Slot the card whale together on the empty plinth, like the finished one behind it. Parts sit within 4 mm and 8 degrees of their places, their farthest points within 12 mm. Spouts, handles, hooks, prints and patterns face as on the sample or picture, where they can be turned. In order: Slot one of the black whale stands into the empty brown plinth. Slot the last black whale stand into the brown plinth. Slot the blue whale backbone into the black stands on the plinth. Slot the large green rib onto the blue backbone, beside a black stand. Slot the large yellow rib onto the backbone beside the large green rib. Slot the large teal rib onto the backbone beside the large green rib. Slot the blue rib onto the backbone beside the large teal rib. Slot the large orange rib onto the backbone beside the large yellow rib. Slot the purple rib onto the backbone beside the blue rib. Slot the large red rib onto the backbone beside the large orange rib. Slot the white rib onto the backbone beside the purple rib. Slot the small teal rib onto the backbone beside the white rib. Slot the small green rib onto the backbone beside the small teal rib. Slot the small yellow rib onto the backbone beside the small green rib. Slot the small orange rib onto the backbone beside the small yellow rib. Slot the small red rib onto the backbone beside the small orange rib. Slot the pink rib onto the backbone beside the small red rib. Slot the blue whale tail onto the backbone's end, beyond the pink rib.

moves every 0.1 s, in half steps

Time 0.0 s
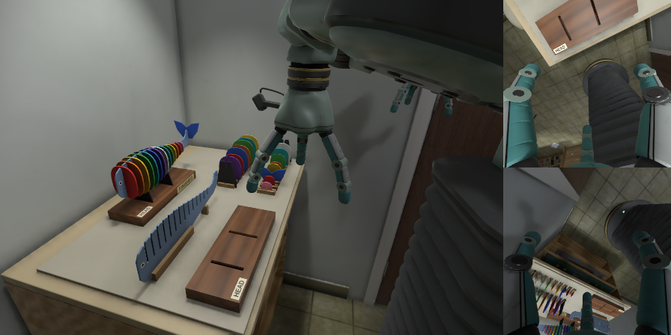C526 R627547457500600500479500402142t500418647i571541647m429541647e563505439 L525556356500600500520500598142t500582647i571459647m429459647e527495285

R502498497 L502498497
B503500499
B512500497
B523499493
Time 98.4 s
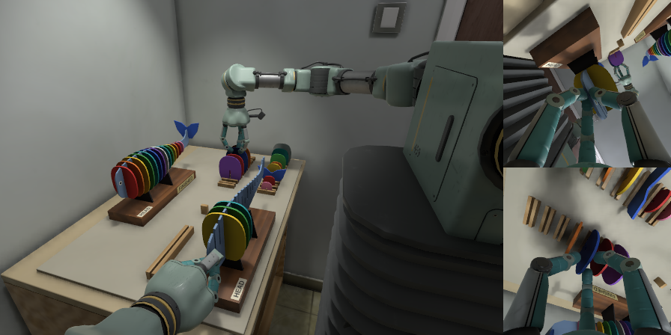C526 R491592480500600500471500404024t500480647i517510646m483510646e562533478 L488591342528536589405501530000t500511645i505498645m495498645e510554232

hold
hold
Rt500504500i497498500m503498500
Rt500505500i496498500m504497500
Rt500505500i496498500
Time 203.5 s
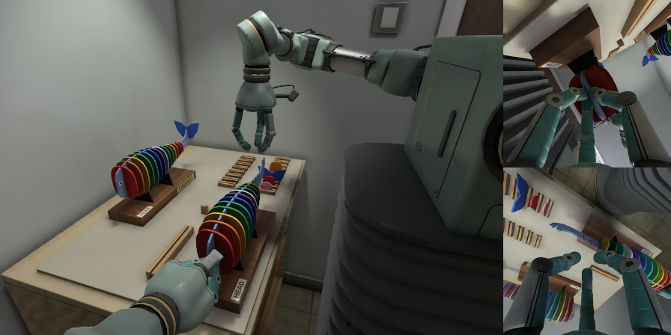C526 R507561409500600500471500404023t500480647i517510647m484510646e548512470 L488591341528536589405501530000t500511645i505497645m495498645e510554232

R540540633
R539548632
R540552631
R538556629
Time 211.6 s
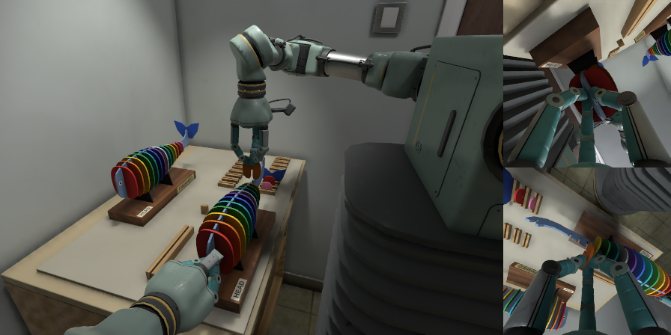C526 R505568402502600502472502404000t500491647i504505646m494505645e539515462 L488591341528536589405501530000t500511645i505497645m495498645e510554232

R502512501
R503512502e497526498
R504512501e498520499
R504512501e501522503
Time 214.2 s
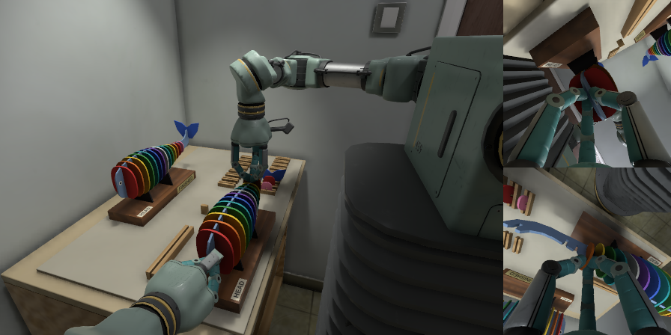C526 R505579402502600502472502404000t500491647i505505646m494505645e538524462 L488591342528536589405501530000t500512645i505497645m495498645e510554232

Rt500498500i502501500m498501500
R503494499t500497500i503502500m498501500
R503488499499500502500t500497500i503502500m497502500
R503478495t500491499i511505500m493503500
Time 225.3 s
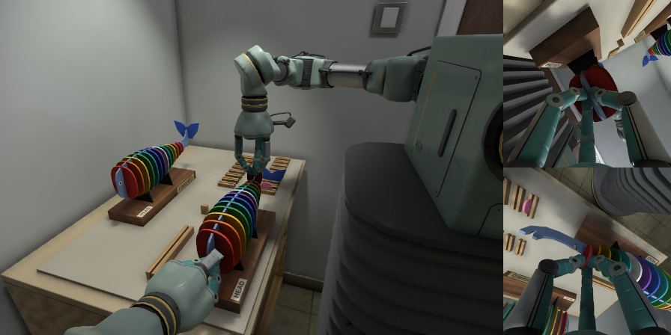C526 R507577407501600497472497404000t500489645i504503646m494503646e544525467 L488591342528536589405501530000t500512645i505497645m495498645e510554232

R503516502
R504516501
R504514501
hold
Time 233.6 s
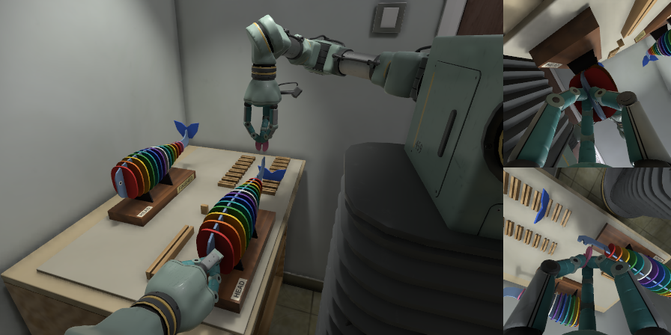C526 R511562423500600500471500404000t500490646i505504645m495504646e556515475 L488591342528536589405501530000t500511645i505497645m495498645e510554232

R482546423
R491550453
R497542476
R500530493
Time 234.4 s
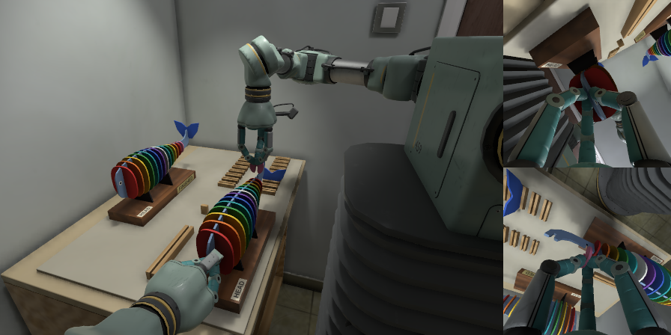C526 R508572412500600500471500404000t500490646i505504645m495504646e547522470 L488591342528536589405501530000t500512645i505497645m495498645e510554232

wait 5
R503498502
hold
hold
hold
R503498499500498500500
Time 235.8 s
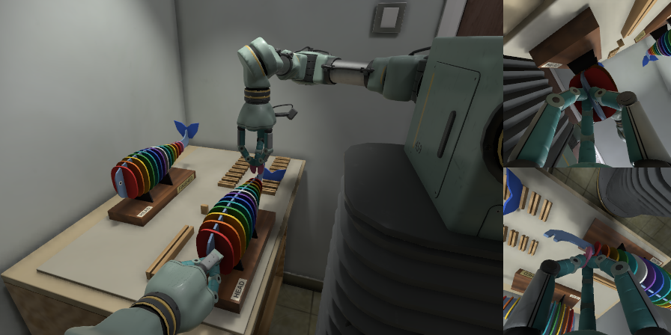C526 R508573412501600500472500404000t500490646i505504645m495504646e547522470 L488591342528536589405501530000t500511645i505497645m495498645e510554232

R503512499500500500500
R502512501
R502512501
R502512501
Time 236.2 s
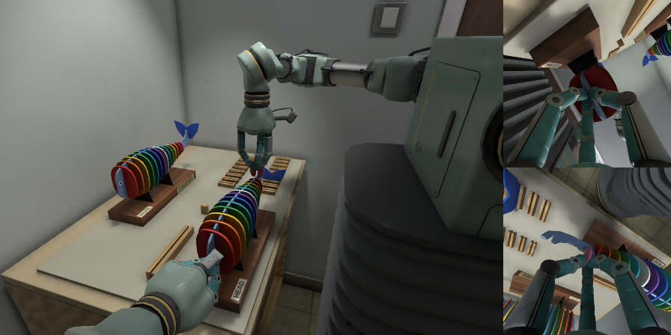C526 R508575412501600500472500404000t500490646i505504645m495504646e547524470 L488591342528536589405501530000t500511645i505497645m495498645e510554232

R503512499
R503512499
R503512499
R503514499
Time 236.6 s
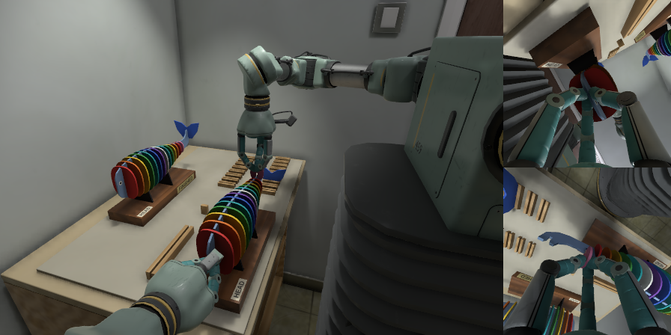C526 R508577412501600500472500404000t500490646i503504644m496504645e547525470 L488591342528536589405501530000t500512645i505497645m495498645e510554232

R503514499
R504516501
R504516501
R504514501
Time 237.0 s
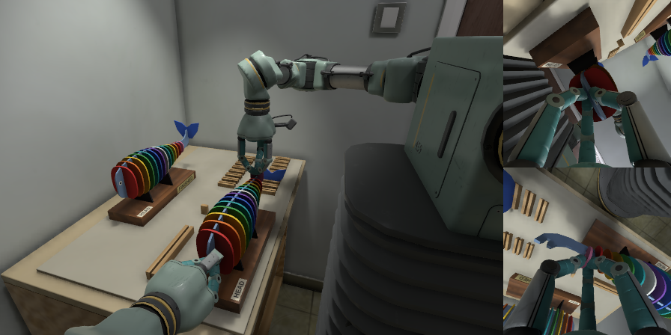C526 R508580412501600500472501404000t500490646i503504644m496504645e547527470 L488591342528536589405501530000t500511645i505497645m495498645e510554232

R503510499
hold
hold
hold
Rt500517490i482488486m519488485
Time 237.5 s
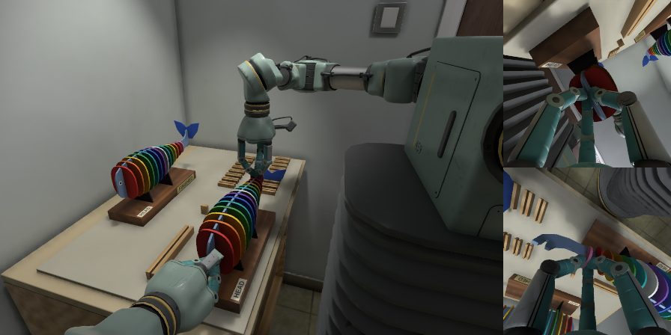C526 R508581412501600500472501404000t500490646i503504644m496504645e547528469 L488591342528536589405501530000t500511645i505497645m495498645e510554232

R502498501t500506497i494496496m507496496
Rt500499500i501500500m499500500
R503494499t500498500i502501500m498501500
R504488498t500497500i502501500m498501500
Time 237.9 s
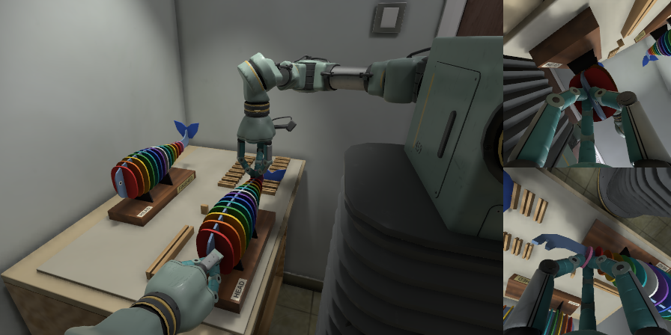C526 R508580412501600500472501404002t500488647i505505645m494505646e547528469 L488591342528536589405501530000t500511645i505497645m495498645e510554232

R503478495t500496499i503501499m498501499
R500472490t500491500i508504501m492504500
R498472484501502503500t500493500i509504501m492504500
R498480482t500497501i508503502m492503501
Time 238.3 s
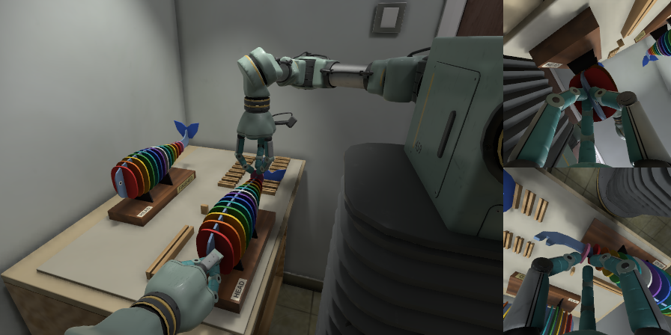C526 R508577411501600500472501404017t500480647i512509645m487508646e546525469 L488591342528536589405501530000t500512645i505497645m495498645e510554232

R498488482e485500487
R498502484t500501500
R500514490i502500500
R501524496i501500500
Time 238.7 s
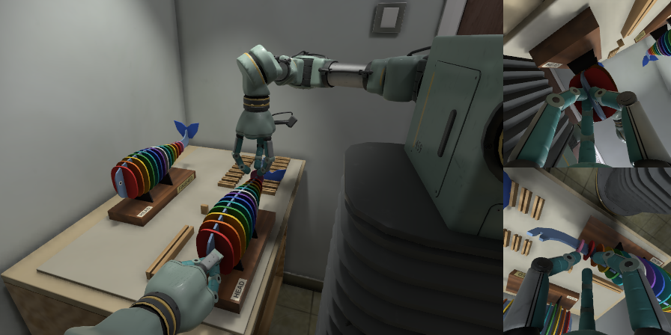C526 R507577408500600500471500404022t500481647i516510647m483510646e544525467 L488591342528536589405501530000t500511645i505497645m495498645e510554232

R503528499
R504528501
R503524502
Rt500498501
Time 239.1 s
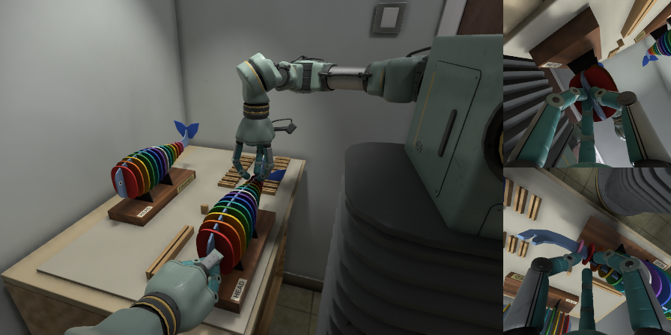C526 R507580408500600501471501404022t500481646i517510646m483510646e544528467 L488591341528536589405501530000t500512645i505497645m495498645e510554232

R502504501
R503482499
R503458502t500497501
R504428508
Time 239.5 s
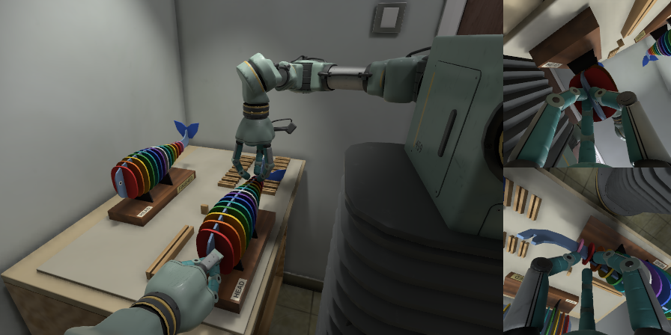C526 R507579408500600501471501404023t500480647i517510646m483510646e544527467 L488591342528536589405501530000t500511645i505497645m495498645e510554232

R508410520t500500499
R515416542t500501500e533446527
R522438568t500501500e552468537
R529472597
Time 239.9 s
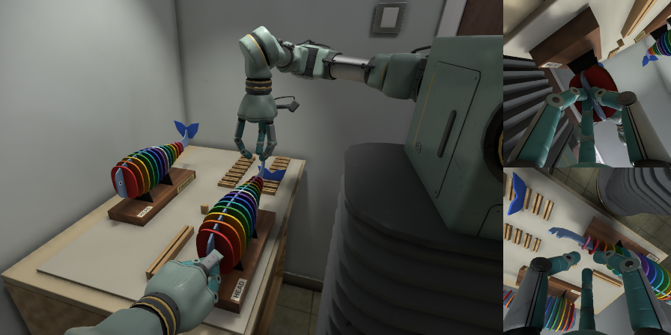C526 R509567413500600500471500404023t500480647i517510646m483510646e548518470 L488591341528536589405501530000t500512645i505497645m495498645e510554232

R534502617
R536528628
R538546629
R538558627
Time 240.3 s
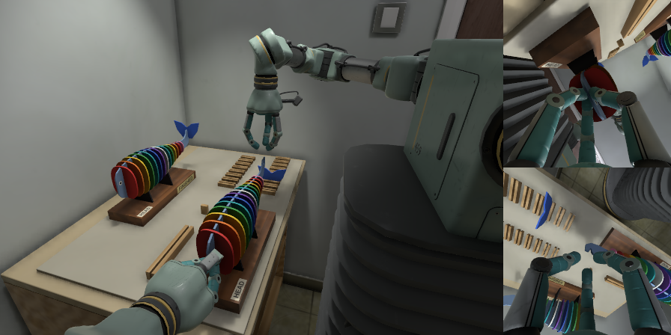C526 R514569432500600500471500404023t500480647i517510646m483510646e565521480 L488591342528536589405501530000t500511645i505497645m495498645e510554232

R535566623
R534578614
R530588605
R526602590
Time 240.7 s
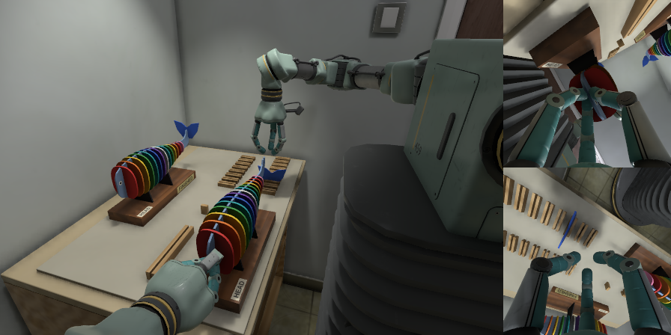C526 R519581451500600500471500404023t500480647i517510646m483510646e581529485 L488591342528536589405501530000t500512645i505497645m495498645e510554232

R521608572
R515608549
R510598528
R505580511
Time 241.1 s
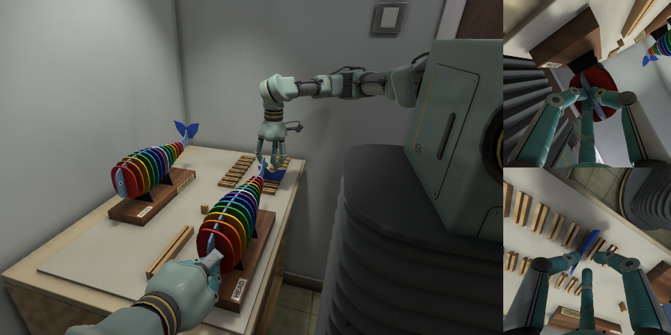C526 R522599461500600500471500404023t500480647i517510646m483510646e588537485 L488591342528536589405501530000t500511645i505497645m495498645e510554232

R503562502
R503542499
R501524498
R501510498
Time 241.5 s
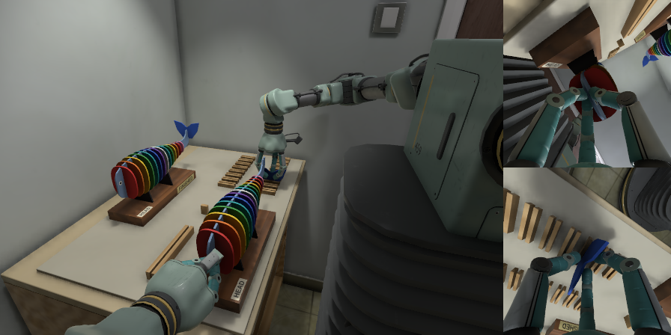C526 R522608461500600500471500404023t500480647i517510646m483510646e588541485 L488591342528536589405501530000t500511645i505497645m495498645e510554232

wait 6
R501496498
hold
hold
Rt500505500i496498500m504498500
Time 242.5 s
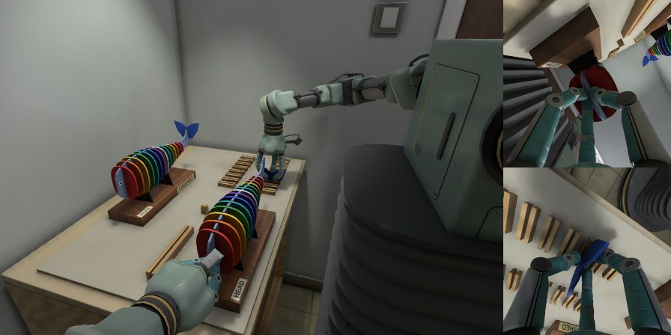C526 R522608461500600500471500404023t500480647i517510646m483510646e588541485 L488591342528536589405501530000t500511645i505497645m495498645e510554232

R501498498
Rt500505500i496498500m504498500
Rt500505500i496497500m504498500
Rt500505500i496497500m504498500
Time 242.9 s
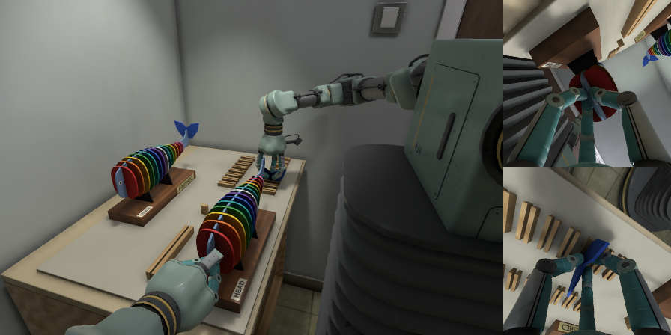C526 R522608461500600500471500404014t500485647i513508647m487508647e588541485 L488591342528536589405501530000t500511645i505497645m495498645e510554232

Rt500505500i496497500m504497500
Rt500500499i495498500m504497500
Rt500500499i495497500m504497500
Ri495497499m500500499
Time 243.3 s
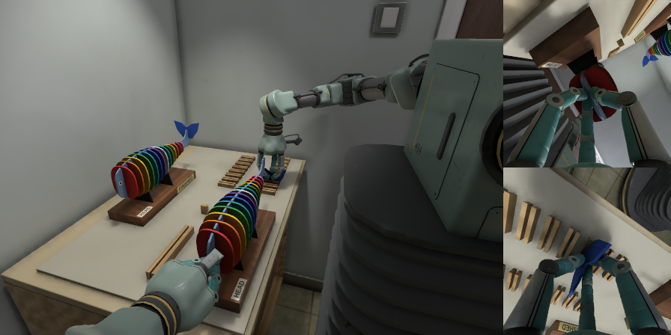C526 R522608461500600500471500404006t500487647i509506647m491505647e588541485 L488591342528536589405501530000t500512645i505497645m495498645e510554232

Rt500505498i495497497m505497497
Rt500514493i485491489m515491489
Rt500521487i477486480m525485481
R501488498t500523486i474484477m526484478
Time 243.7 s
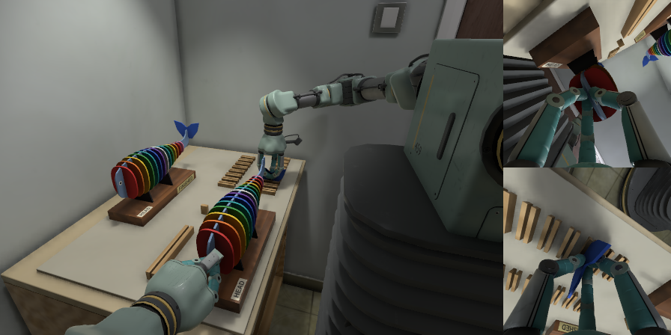C526 R522608461500600500471500404000t500489646i505504645m494504645e588541485 L488591342528536589405501530000t500511645i505497645m495498645e510554232

R501474498i475485478
R500450493
R498424482
R491404463
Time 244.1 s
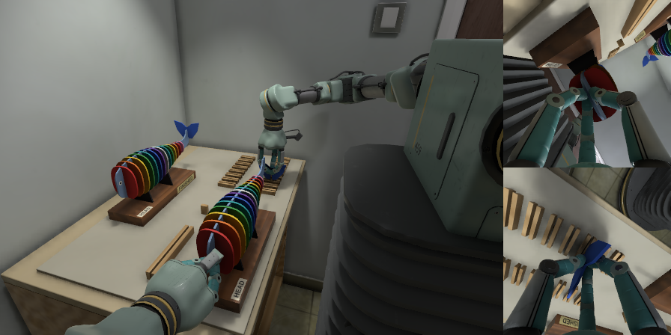C526 R522604461500600500471500404000t500490646i505504645m494504645e588539485 L488591342528536589405501530000t500512645i505497645m495498645e510554232

R488392443
R483390426
R479390413
R478394408
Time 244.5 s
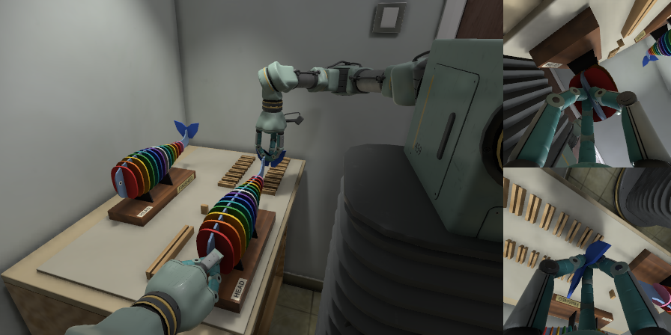C526 R519588452500600500471500404000t500490646i505504645m494504645e580532485 L488591342528536589405501530000t500511645i505497645m495498645e510554232

R476398404
R478408408e414448471
R481420414
R483440428
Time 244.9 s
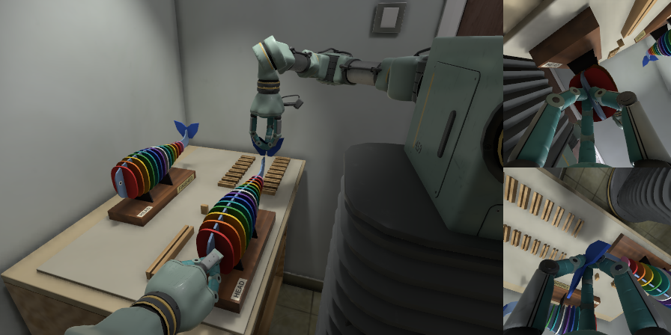C526 R515570436500600501471501404000t500490646i505504645m494504645e567523481 L488591342528536589405501530000t500512645i505497645m495498645e510553232

R488464443
R492486461
R496498478
R500506490
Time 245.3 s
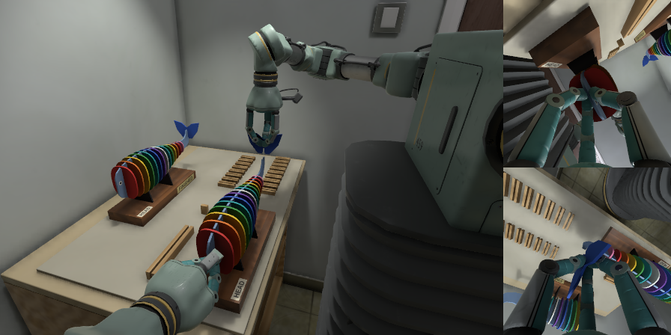C526 R513566428500600501471501404000t500490646i505504645m494504645e561519478 L488591342528536589405501530000t500512645i505497645m495498645e510553233

hold
hold
hold
hold
R500498500498500499500
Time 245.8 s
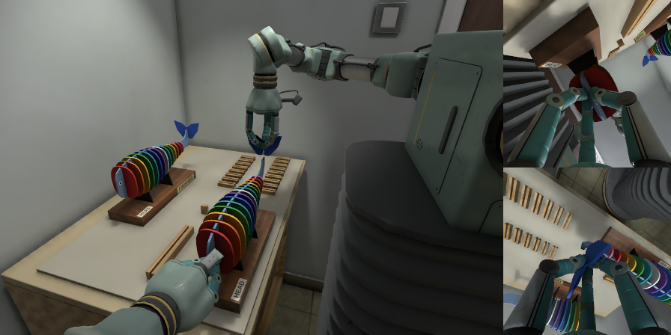C526 R513567428500600500471500404000t500490646i505504645m494504645e560520478 L488591342528536589405501530000t500512645i505497645m495498645e510553232

R497500498495498497500
R495504497
R498508496
R501510498
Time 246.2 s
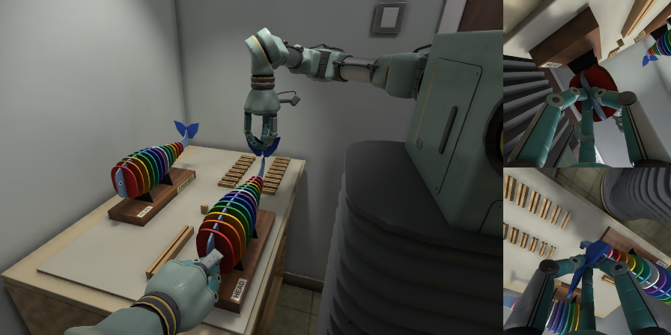C526 R512568427502600498472499404000t500490646i505504645m494504645e560521478 L488591342528536589405501530000t500512645i505497645m495498645e510553232

R503512499
R503512499
R503514499
R503514499
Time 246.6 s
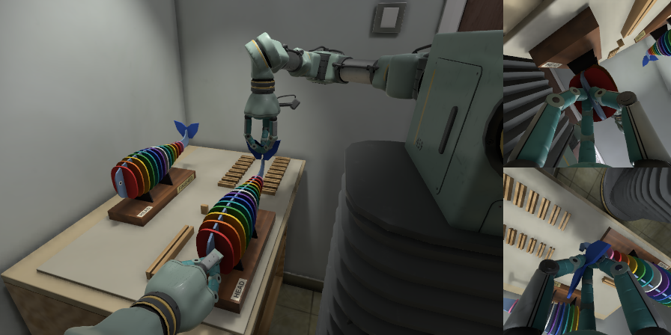C526 R512570427502600498472499404000t500490646i505504645m494504645e560522478 L488591342528536589405501530000t500512645i505497645m495498645e510553233

R503512499
R503512499
R503514499
R503516499
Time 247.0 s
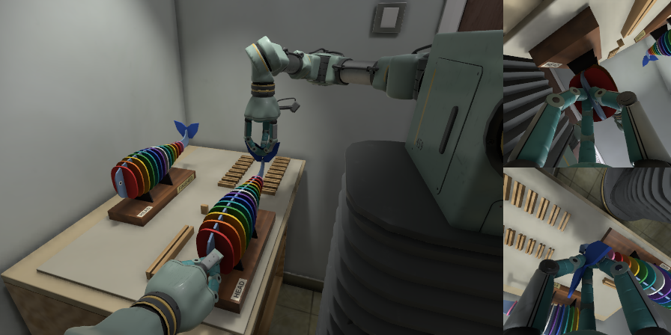C526 R512573427502600498472499404000t500490646i505504645m494504645e560524478 L488591342528536589405501530000t500512645i505497645m495498645e510553233

R503518499
R503514499
hold
hold
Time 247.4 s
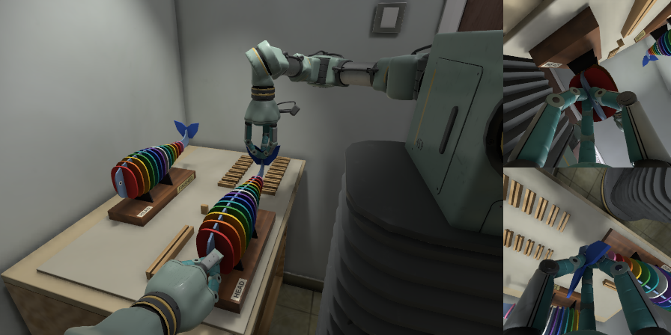C526 R512574427502600498472499404000t500490646i505504645m494504645e560525478 L488591342528536589405501530000t500511645i505497645m495498645e510553233

hold
Rt500517491i481488485m519489486
R501500498t500506497i493496496m507496496
R501498498t500499500i501500500m499500500
R501496498t500498500i502501500m498501500
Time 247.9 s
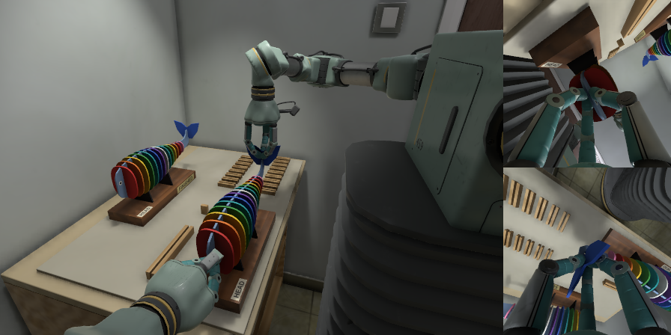C526 R512575427501600498472499404001t500488646i505504645m494504645e560525478 L488591342528536589405501530000t500511645i505497645m495498645e510553233

R501486498t500498500i502502500m497501500
R501474496t500497499i503502499m497502499
R501464491502500501500t500492499i508504500m493504500
R500464486503500502500t500492500i509504501m493504501
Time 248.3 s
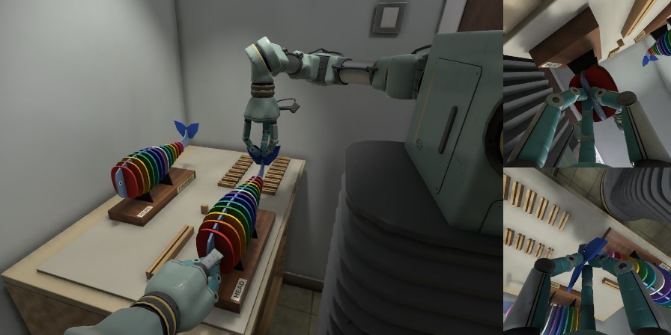C526 R512572427501600498472499404011t500483646i509506645m490506645e560523477 L488591342528536589405501530000t500511645i505497645m495498645e510553232

R501474481t500496501m494504502
R500486483502502504500t500500501i504502501m496502501
R500500486 L503500499
R500510493
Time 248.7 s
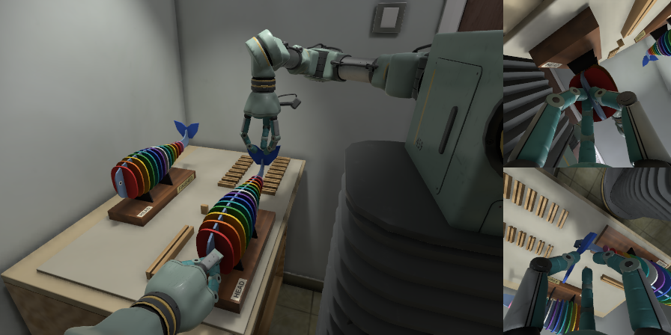C526 R511569424500600500472500404023t500479647i516510646m484509646e557521476 L488591342528536589405501530000t500511645i505497645m495498645e510553233

R502518497500500500500t500501500 L502504501
R503522499i501500500 L502504501
R503524499 L502506501
R501524498
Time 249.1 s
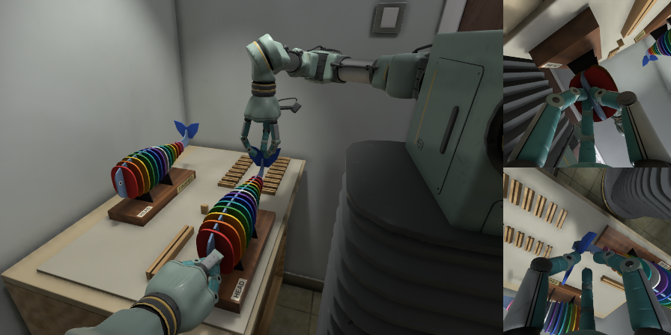C526 R511571424500600500471500404023t500480646i517510646m483510646e557522476 L488591342528536589405500530000t500511645i505497645m495498645e510553233

L502506501
hold
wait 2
R501500498 L503502499
R501496498 L503498499
